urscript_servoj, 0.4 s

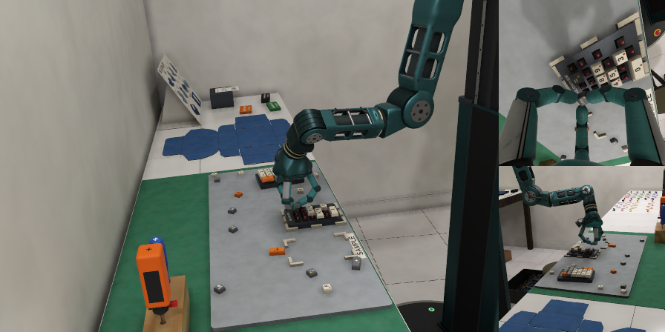R joints -4 7 90 -37 -84 -109, 450 -40 60, 0 1 -100, -38 92 1, 17, tips 0 -16 136, 14 8 137, -15 9 136. Torso joints 791. Base. Camera 787 1029 663, -19 -90 -39, -96 25 -9
servoj([-0.0676, 0.1299, 1.5793, -0.6488, -1.4687, -1.9064])
rq_move(226)
set_thumb([0.000, -0.016, 0.136])
set_index([0.014, 0.008, 0.137])
set_middle([-0.015, 0.009, 0.136])
set_torso([0.791])
set_base([0.000, 0.000, 0.0000])

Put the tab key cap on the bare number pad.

servoj([-0.0649, 0.1391, 1.5536, -0.6642, -1.4812, -1.8770])
rq_move(252)
set_thumb([0.000, -0.011, 0.133])
set_index([0.007, 0.004, 0.132])
set_middle([-0.008, 0.005, 0.131])
